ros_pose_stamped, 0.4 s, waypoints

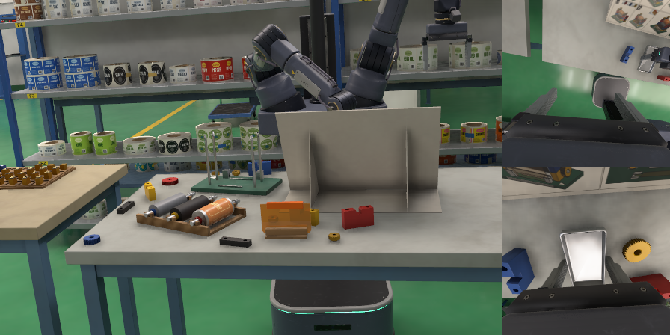R 497 57 22, -18 2 -98, -10 -99 0, 72. L 425 375 325, 0 0 -100, 0 -100 0, 110. Base. Camera 2391 -24 565, -96 -10 -26, -9 99 -8
right_pose: {position: {x: 0.4965, y: 0.0569, z: 0.0222}, orientation: {x: -0.995, y: 0.051, z: 0.090, w: 0.005}}
right_gripper: {position: 0.0715}
left_pose: {position: {x: 0.4247, y: 0.3747, z: 0.3248}, orientation: {x: -1.000, y: 0.000, z: 0.001, w: 0.000}}
left_gripper: {position: 0.1100}
base: {forward: 0.0000, left: 0.0000, turn_left: 0.000}

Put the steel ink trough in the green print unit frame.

right_pose: {position: {x: 0.5018, y: 0.0005, z: 0.1679}, orientation: {x: -0.994, y: -0.063, z: 0.089, w: -0.007}}
right_gripper: {position: 0.0617}
left_pose: {position: {x: 0.4247, y: 0.3744, z: 0.3248}, orientation: {x: -1.000, y: 0.000, z: 0.001, w: 0.001}}
